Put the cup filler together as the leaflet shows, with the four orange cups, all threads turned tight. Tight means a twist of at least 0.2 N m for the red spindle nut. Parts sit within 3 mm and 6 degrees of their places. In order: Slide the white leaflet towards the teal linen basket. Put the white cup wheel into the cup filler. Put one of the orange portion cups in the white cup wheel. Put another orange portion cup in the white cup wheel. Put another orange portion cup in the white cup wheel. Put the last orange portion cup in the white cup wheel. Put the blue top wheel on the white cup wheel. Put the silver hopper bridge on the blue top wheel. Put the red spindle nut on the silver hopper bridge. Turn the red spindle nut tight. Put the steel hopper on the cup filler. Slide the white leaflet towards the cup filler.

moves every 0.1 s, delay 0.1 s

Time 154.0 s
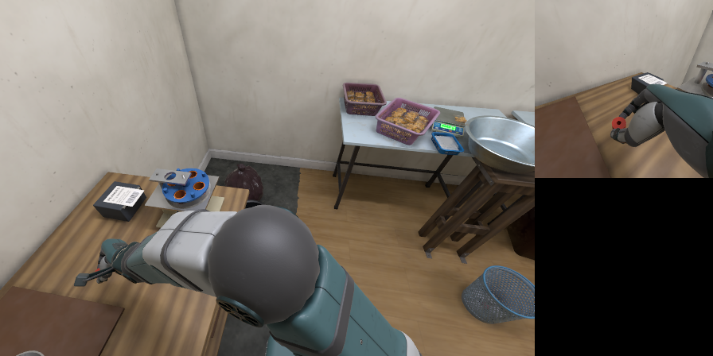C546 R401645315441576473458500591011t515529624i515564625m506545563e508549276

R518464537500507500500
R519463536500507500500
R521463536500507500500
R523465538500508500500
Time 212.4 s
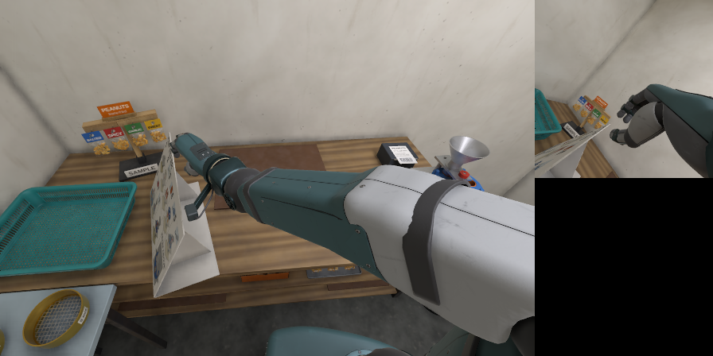C546 R454592354450573547454432557024t515527624i521566625m504567626e550533259

R500500502494501501500
R500500503491502502500
R499501504489503502500
R499501505486504503500
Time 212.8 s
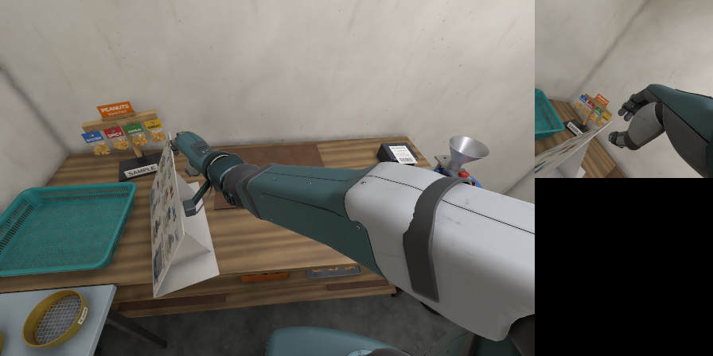C546 R454592355450576541457437564036t515521624i521572625m504572626e550533259

R499502505484505503500
R499502505483506503500
R499501506483506503500
R499501506483507503500
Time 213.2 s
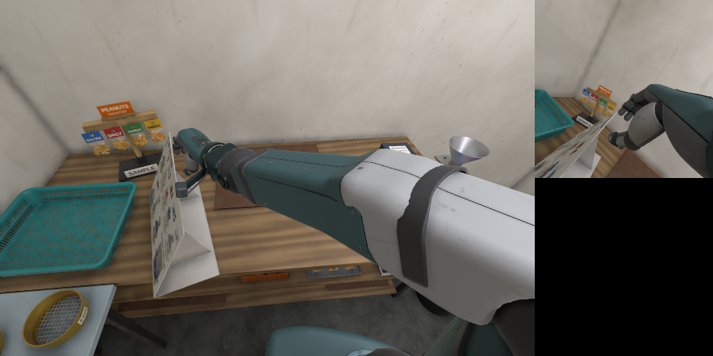C546 R454593356449582528463450579036t515521624i521572625m504573626e549533260

R499502506484507503500
R499502506484508503500
R499502506484508503500
R499502506484509502500
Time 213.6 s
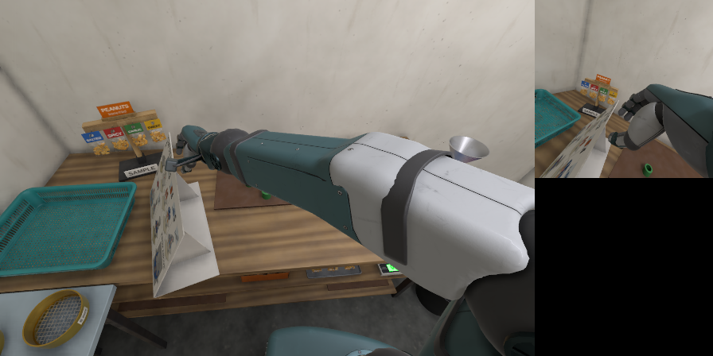C546 R453594358448584513474470592036t515521624i521572625m504573626e546533263

R499502506484509502500
R499502505484509502500
R499503505485510502500
R499503506485510502500
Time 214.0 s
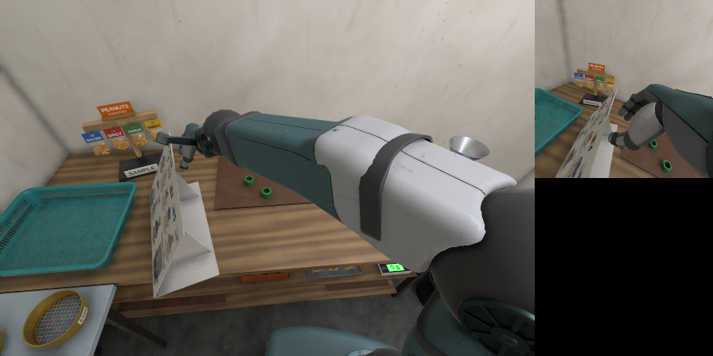C546 R452595360446584499487493599036t515521624i521572625m504573626e543534267

R499503506485511501500
R500502505485511501500
R500502505486511501500
R499503505486512500500
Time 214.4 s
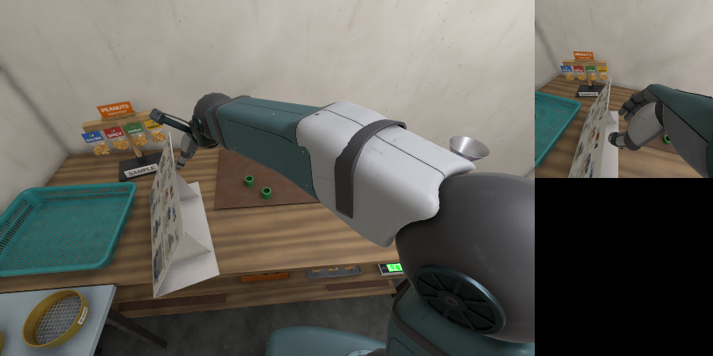C546 R451596361444582489503515599036t515521624i521572625m504573626e539535272

R499503505486512500500
R499503505486512500500
R499502505487512499500
R499502505487513499500
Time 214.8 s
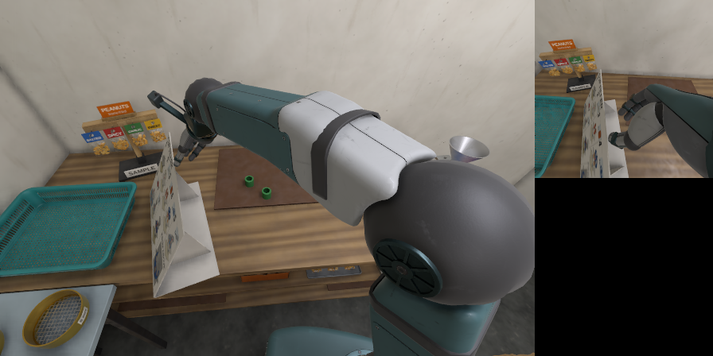C546 R451597363441579483520534592036t515521624i521572625m504573626e535537277

R499503505487513499500
R499503504488513498500
R498502504488513498500
R498502504488514497500
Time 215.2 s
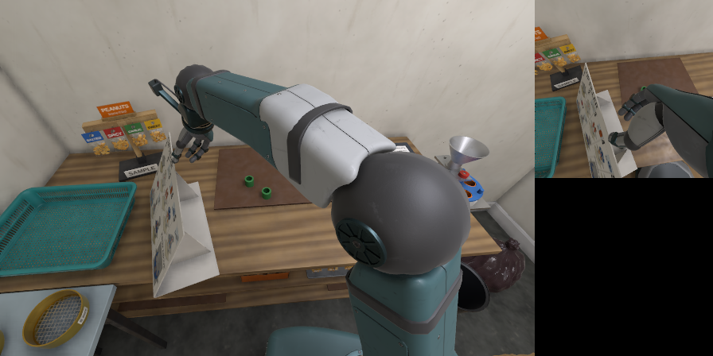C546 R450598365440577480537550578036t515521624i521572625m504573626e530540283

R498503504488514497500
R497505503489514496500
R496507502489514496500
R494510500489514495500
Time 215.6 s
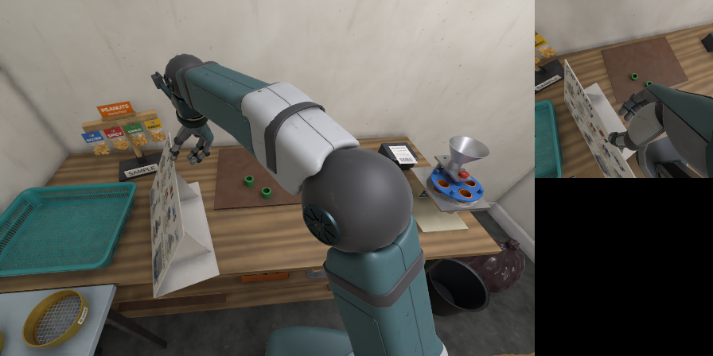C546 R449600367439576479555560559036t515521624i521572625m504573626e525545289

R492513499490513495500
R491515497491512495500
R492514497492511495500
R494512497494508495500
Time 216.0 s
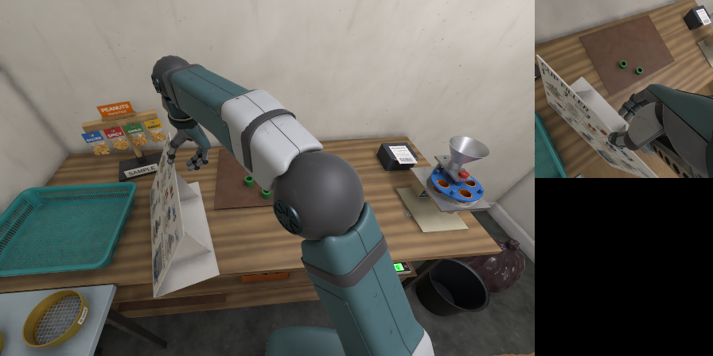C546 R446605366441578480569562538036t515521624i521572625m504573626e518552296

R495509498495506496500
hold
hold
R501500500
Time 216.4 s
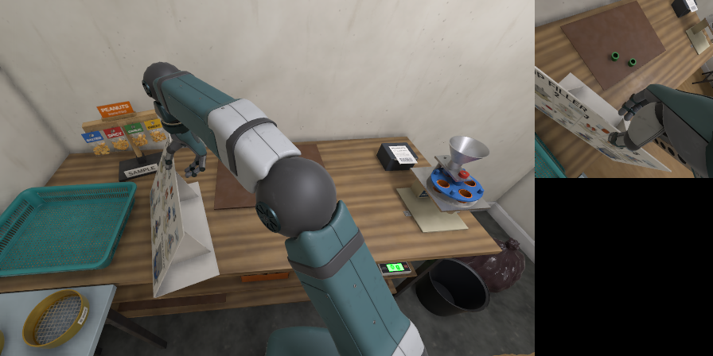C546 R444609365443580480575560526036t515521624i521572625m504573626e513557299

hold
R500500500
hold
R498503499t500504500i500499500m500498500
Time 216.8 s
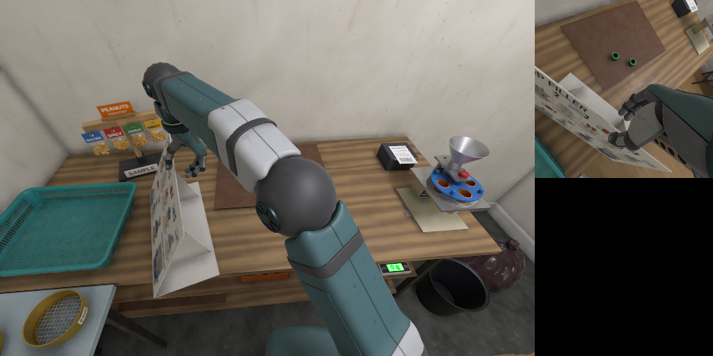C546 R444609365443580480575560527036t515521624i521572625m504573626e513557299

R495509499t501515497i499492498m500495498
R493515498500499500500t500505499i500497499m500498499
R491518497500498500500t501515496i499490498m500494498
R491518497500498500500t499498502i500500502m500497501
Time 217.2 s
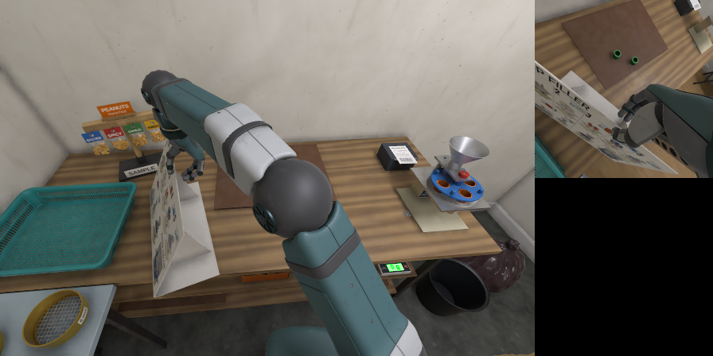C546 R442613365444580479575560527023t516530623i521567624m504569624e512557299

R493515498t499498502i500500502m500497501
R496510499500499500500t499493502i500503501m500502501
R498504499t501509498i500493498m500497499
Rt501500500i500499500m501500500
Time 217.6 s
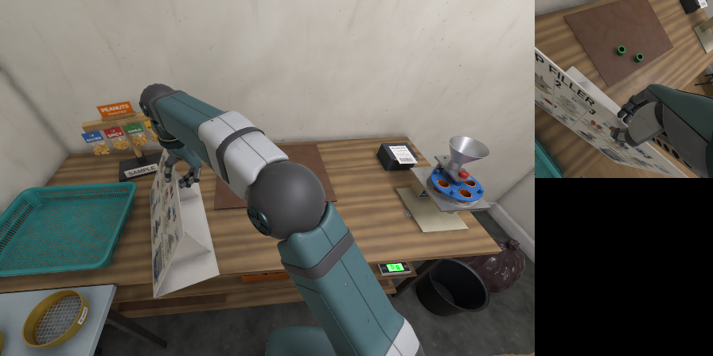C546 R439619364444580478575560529022t515529624i521566625m504567625e510559299

Rt501507498i500495499m500497499
Rt499500501i500499501m500497501
Ri500497501
Ri500497501m500496501
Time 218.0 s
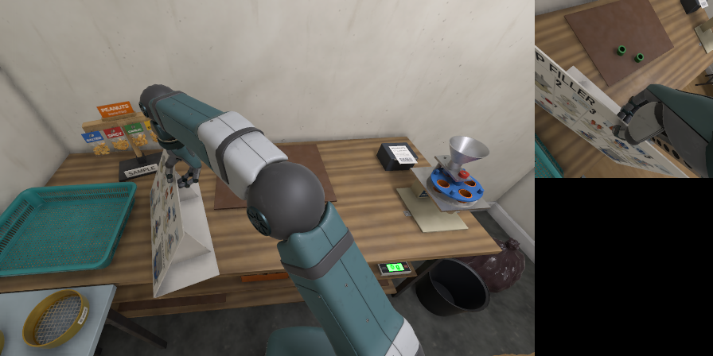C546 R439619364444580478575560529013t516535623i521562625m504563625e510559299

Rt500502501i500495500m500495500
Rt500504501i500494500m500494500
Rt500505500i500494500m500494500
Rt500506500i500494500m500495500
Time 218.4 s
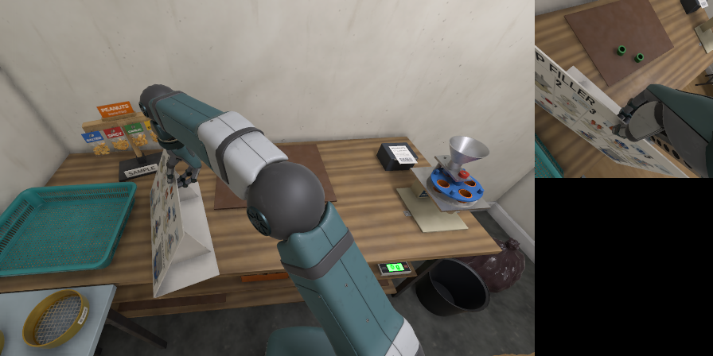C546 R439619364444580478575560529005t515536625i521556626m504557626e510559299

Rt500506499i500495499m500494499
Rt501509496i500493497m500497498
Rt502522490i499485493m500494496
Rt504533482i498478488m501490494
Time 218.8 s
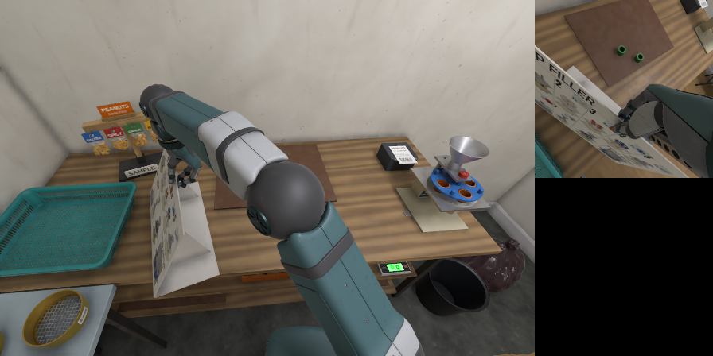C546 R439619364444580478575560529000t515541624i521553625m504553625e510559299

Rt504534482i498477488
Rm501489495
R499498500i498477488
R496497499
R493496498t505533482m500490494
R492495497
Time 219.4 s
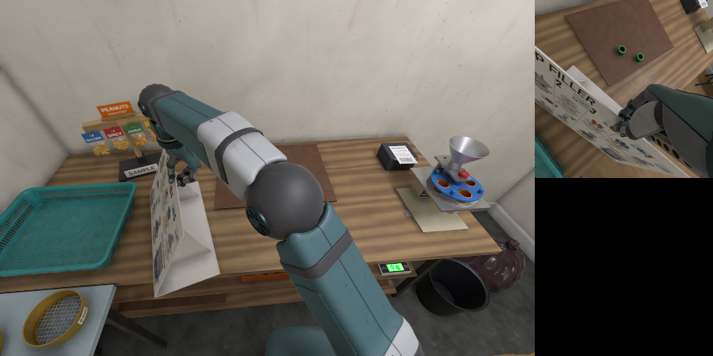C546 R438618364444580478575560529000t515541624i521552625m505553625e510559299

R494494497500498500500
R497495497500496501500
R499496497500495501500
R501496497500493501500
